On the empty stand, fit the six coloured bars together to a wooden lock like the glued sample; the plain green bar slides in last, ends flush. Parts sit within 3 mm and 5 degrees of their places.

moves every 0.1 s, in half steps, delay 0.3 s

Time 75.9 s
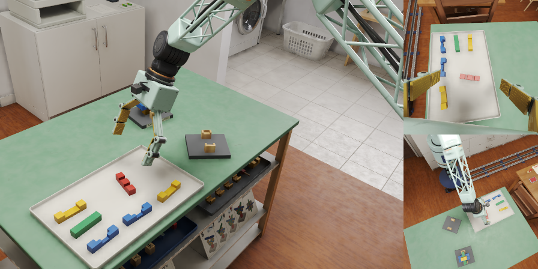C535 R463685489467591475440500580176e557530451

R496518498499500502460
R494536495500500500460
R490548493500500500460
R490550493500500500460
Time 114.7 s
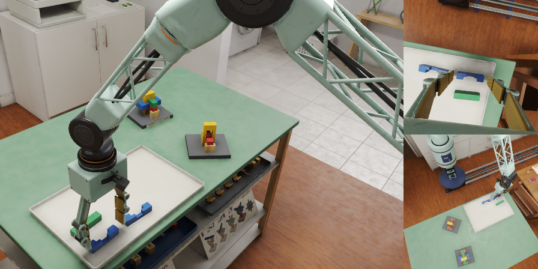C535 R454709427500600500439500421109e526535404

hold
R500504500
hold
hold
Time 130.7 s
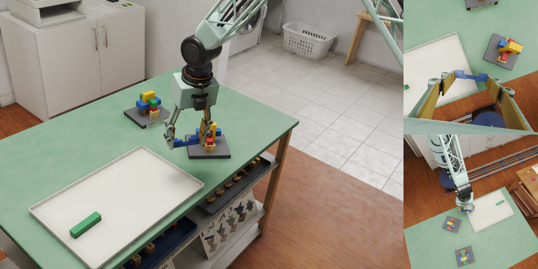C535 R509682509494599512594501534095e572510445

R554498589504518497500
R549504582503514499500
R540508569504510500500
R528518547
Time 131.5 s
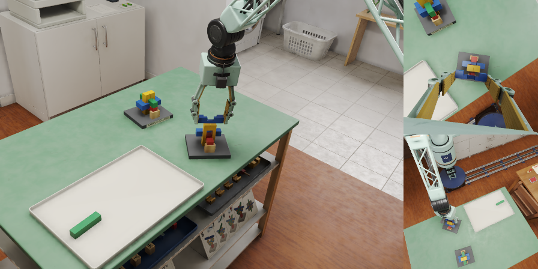C535 R528683541498599513599501514095e582517462

hold
hold
hold
hold
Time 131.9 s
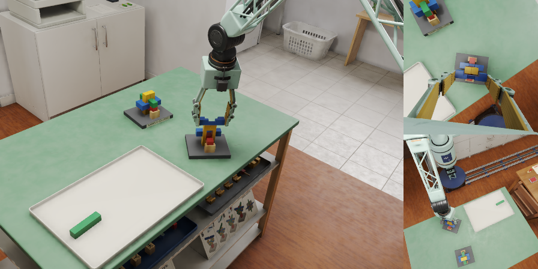C535 R528685541498599515599500514095e581518462

R500502500
R500508500
R500512500
R500512500
R500510500
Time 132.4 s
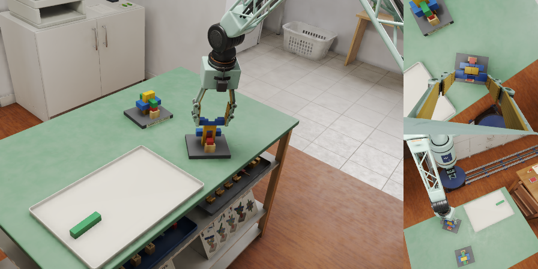C535 R528685541498599514599500514095e581518463

R500510500
R500512500
R500512500
R499512502
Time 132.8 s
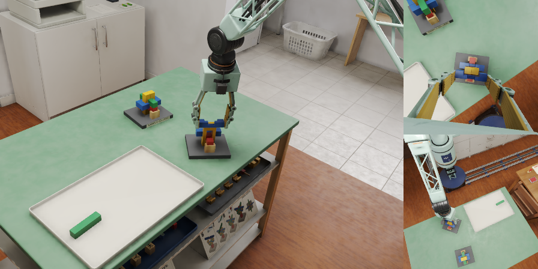C535 R528688541498599514599500514095e580520464

R499510502
R499510502
R502512501
R502512501
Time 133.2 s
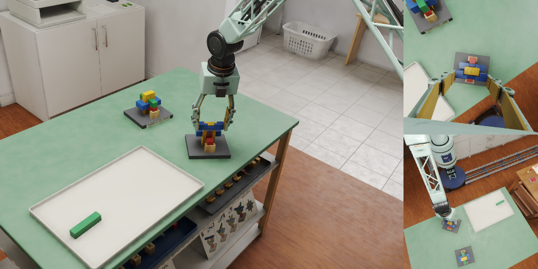C535 R528690542498599514599500514095e579521465

R500512500
R500510500
R500512500
R500512500
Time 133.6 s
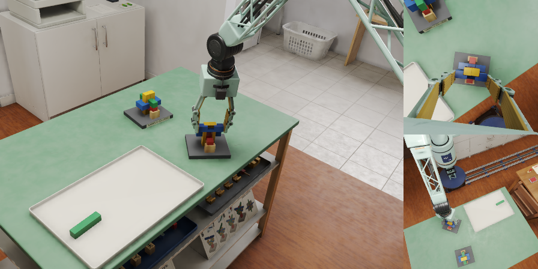C535 R528693542498599514599500514095e579523466

R499512502
R499510502
R500510500
R500512500
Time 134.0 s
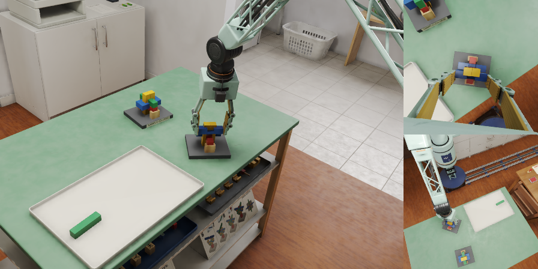C535 R528696542498599514599500514095e578525467

R500512500
R500512500
R500512500
R500512500
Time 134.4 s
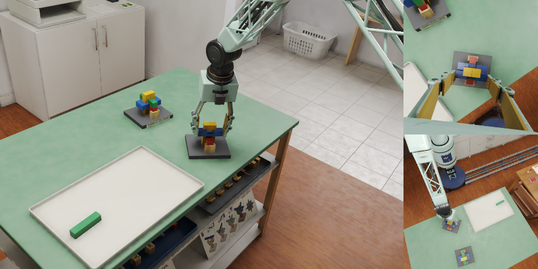C535 R528698542498599514599500514095e578526467

R500512500
R500512500
R500510500
R500506500
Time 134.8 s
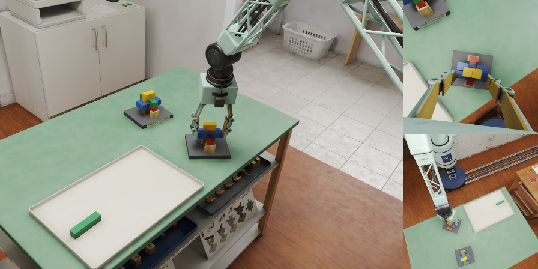C535 R528700542498599514599500514095e577528468

hold
hold
R500500500500500500512
hold
hold
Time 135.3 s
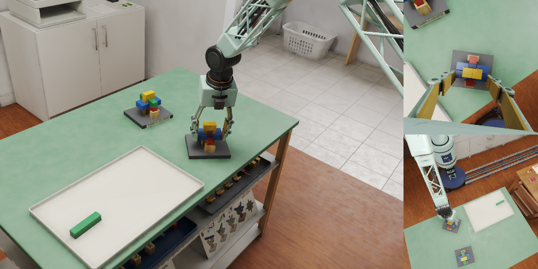C535 R528702542498599514599500514095e577529469

hold
R500494500
R500470500
R497444496
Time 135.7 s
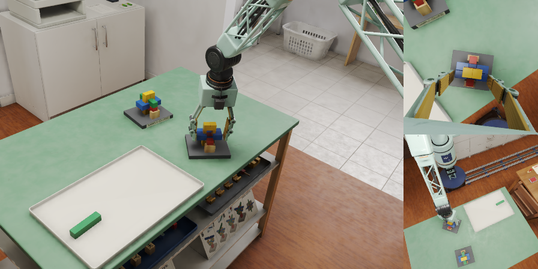C535 R528702542498599514599500514107e577529469

R486426482500498500500
R470428465
R450446444498502499500
R435468428497508501460
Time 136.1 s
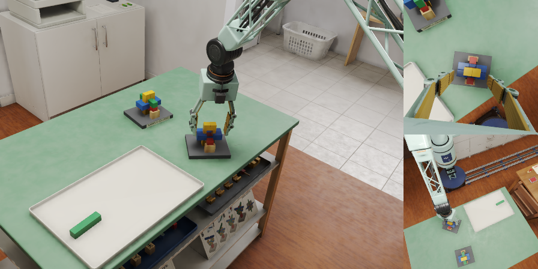C535 R527692541497599515599501514107e579522464

R429486418496512500460
R430488416494516499460
R429490418494518499460
R427496417494518499460
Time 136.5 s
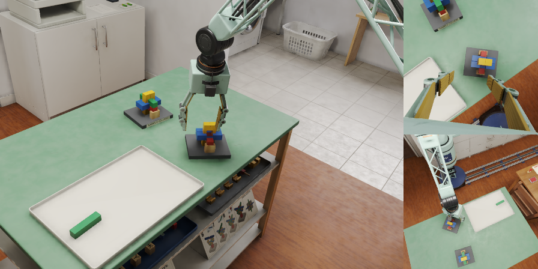C535 R515684527498599514600501509102e573516454

R427498417496518500468
R429500418496516498500
R431500419496516498500
R429502418496518500500
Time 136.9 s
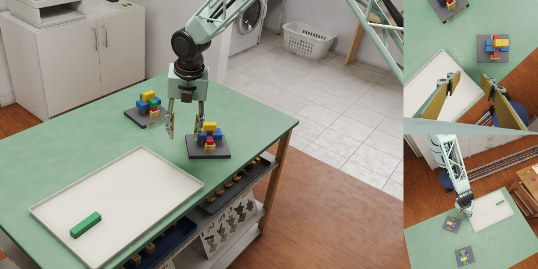C535 R500682509500599512600500496067e564516444

R429502418497518501500
R429504418497518501500
R427506417497516501500
R429510418498516499500
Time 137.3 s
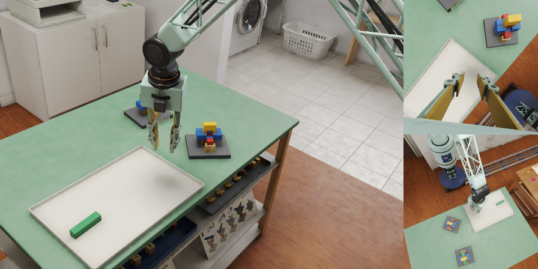C535 R485682492503599511598499482042e554518434

R429508418500518500500
R429510418499518502500
R428512420501518503500
R430516421501518503500
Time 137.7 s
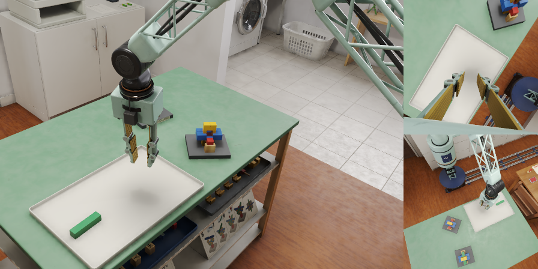C535 R469683474506599510595498470042e544522423

R429516418501518503500
R431516419501518503500
R430522421501518503500
R431526422501518503500
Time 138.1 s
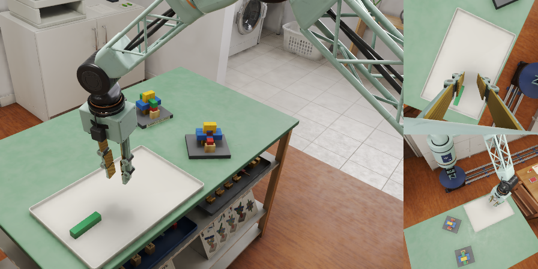C535 R454686457506599511590499457042e534528413

R433532423501518503500
R436536426501516503500
R444544437
R459550453501502503500
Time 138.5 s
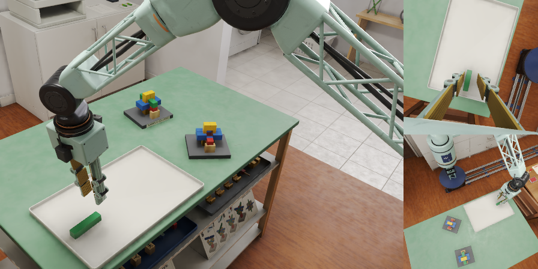C535 R440691440508599511583500444042e524538403

R477548475499500502500
R493538492
R499522502
hold
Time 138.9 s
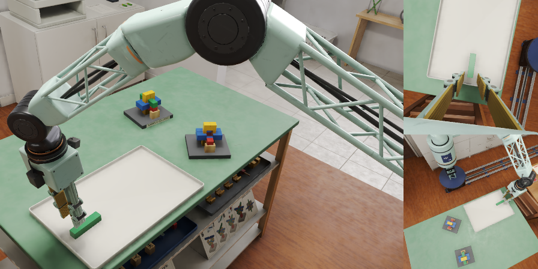C535 R431701429509599512581500441042e516549397

hold
hold
hold
R502516501
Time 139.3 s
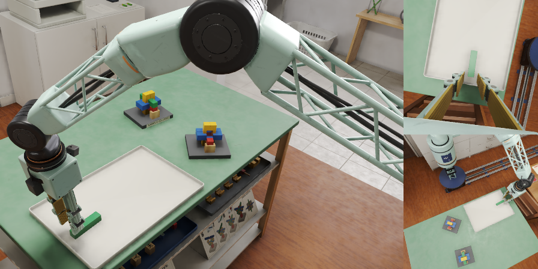C535 R430704430508599511581500441042e516550397

R504530502
R504540502
R502536501
R500532500
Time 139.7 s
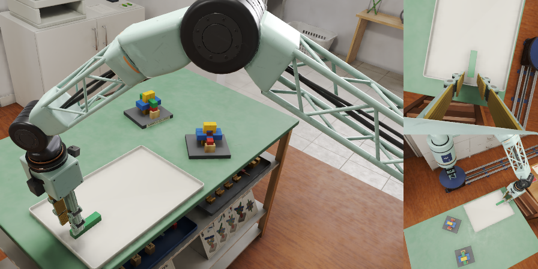C535 R431707430508599511581500441042e515552398

R500526500
R500512500
hold
hold
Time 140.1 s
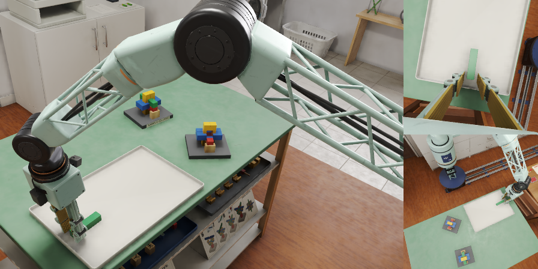C535 R431714430508599511581500441042e513556398

hold
hold
R500500500500500500471
hold
hold
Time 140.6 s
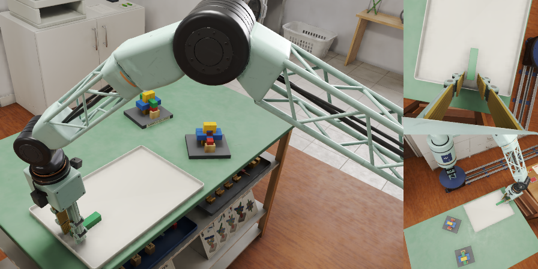C535 R431714430508599511581500441042e513556398

hold
hold
hold
R503486504
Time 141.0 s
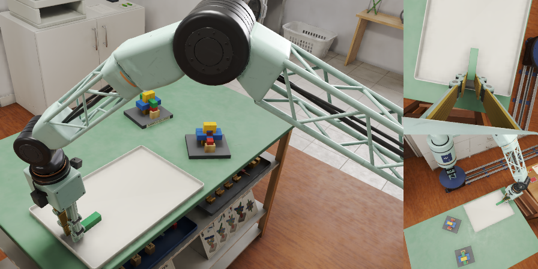C535 R431714430508599511581500441023e513556398

R507460508
R525440521500498500500
R552438543501492498500
R570448561499486497500
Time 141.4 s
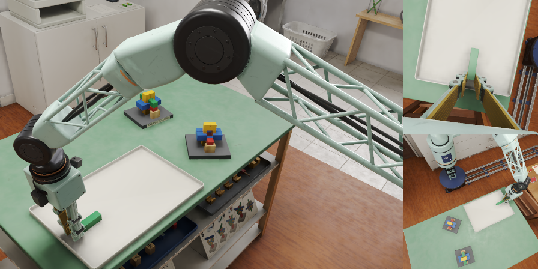C535 R432711431508599511581501441022e515553398

R581456567497484496500
R584466570499482497500
R585472571499480497500
R585476571500480496500
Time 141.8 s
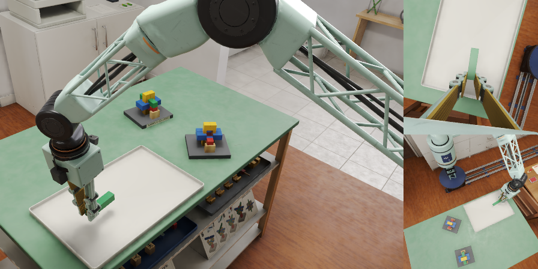C535 R445699442506599512586501449022e525537405

R586480574500480496500
R585482573502480496500
R585484573502480496500
R585484573502480496500
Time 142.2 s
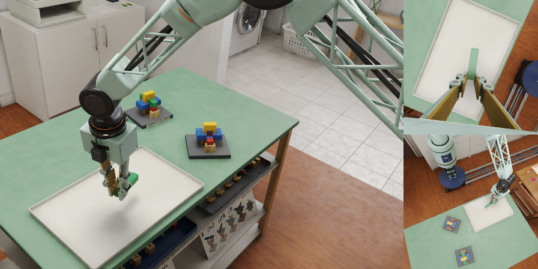C535 R463694457504599512593501462022e536526414

R586488574501480498500
R586488574501480498500
R587490572501480498500
R587492572502480496500
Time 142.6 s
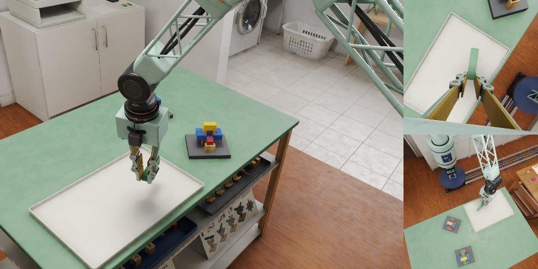C535 R481691473502599513597501477022e547518424

R588492575502480496500
R586494574502482496500
R586496574501482498500
R587498572501480498500
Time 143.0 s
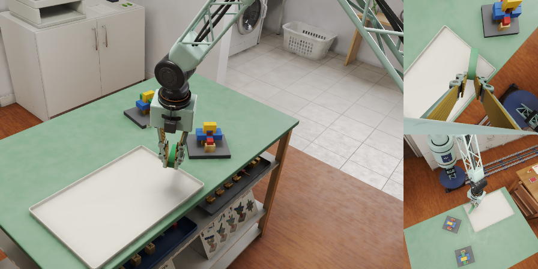C535 R500689488500599513600501493022e559513434

R586500574501480498500
R582506569501484498500
R576510564501488498500
R560516550
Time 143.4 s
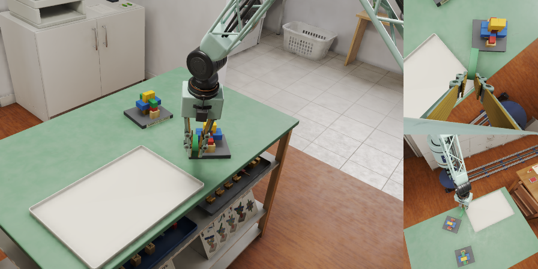C535 R518689504498599513600501508022e571510444

R538522532504498497500
R517522515
R505516504
R500506500
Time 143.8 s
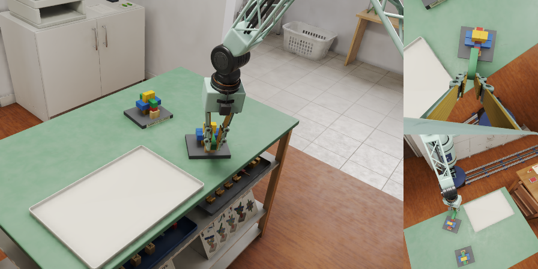C535 R531692515497599512599501514022e578511453

hold
hold
hold
hold
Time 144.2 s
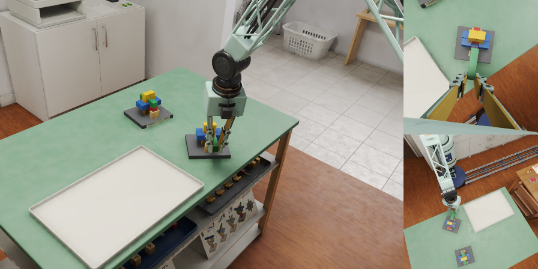C535 R532694515498599514599500514022e577513454

hold
R500502500
R499508502
R501510503
R501512503
R501510503
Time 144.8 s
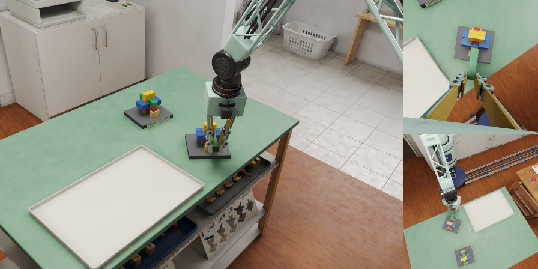C535 R532695515498599514599500514022e577513454

R500512504500498500500
R499510506
R498508508
R497504510
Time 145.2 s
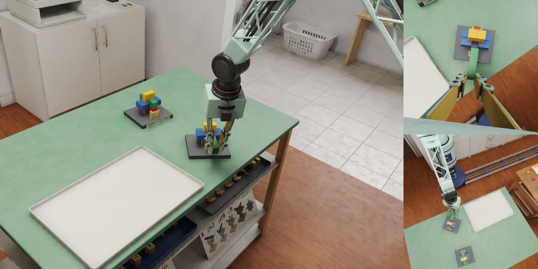C535 R532697516498599514599500514022e576515455

R499500511
R499500511
R499500511
R497500512
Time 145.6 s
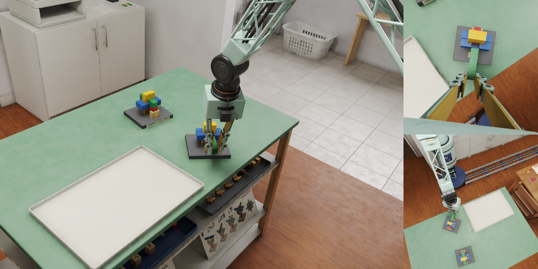C535 R532698518498599514599500514022e576516457

R497500512
R497500512
R499500511
R499500511
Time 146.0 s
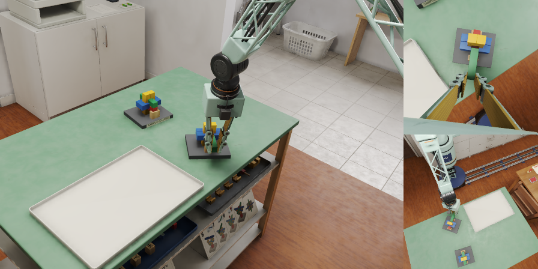C535 R531698520498599513599500514022e576517458

R499500511
R499500511
R499500511
R498500513
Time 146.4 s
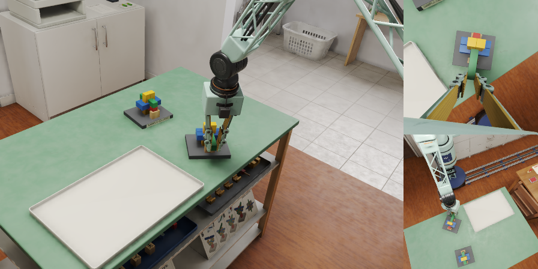C535 R531698523498599513599500514022e577518459

R498500513
R498500513
R499500511
R499500511502500501500
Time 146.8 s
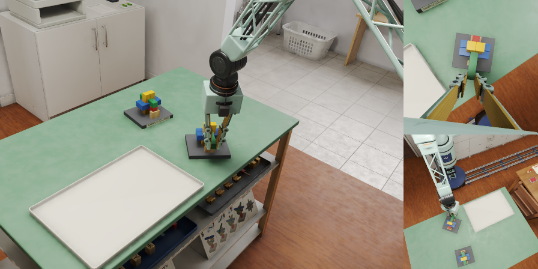C535 R531698525498599513599500514022e577519460

R498500513
R498500513
R498500513
R498500513
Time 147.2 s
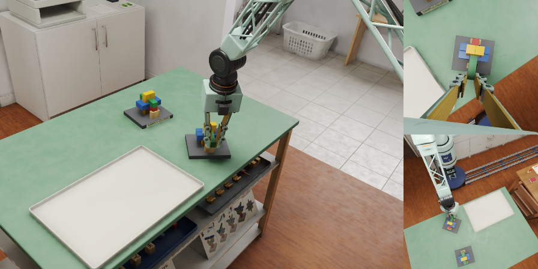C535 R530698528498599514599500514022e577520461

R499500511
R497500510
R497500510
R497500512
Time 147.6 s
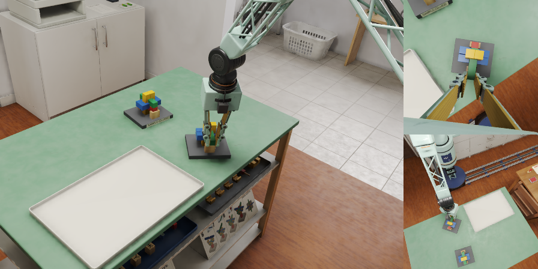C535 R530698530498599514599500514022e577521462

R498500513
R498500513
R499500511
R499500511
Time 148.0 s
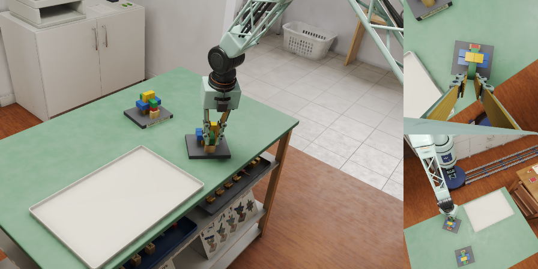C535 R530698533498599514599500514022e577522463

R497500510
R498500508
R499500506
R499500506
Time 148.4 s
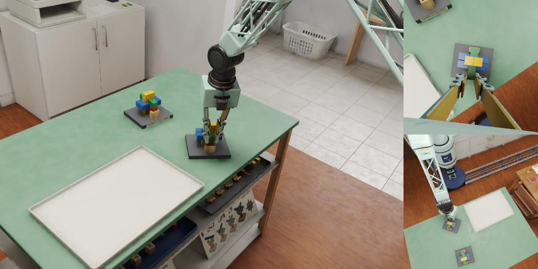C535 R529698535498599514599500514022e577523464

R499500506
hold
hold
R500500500500500500515
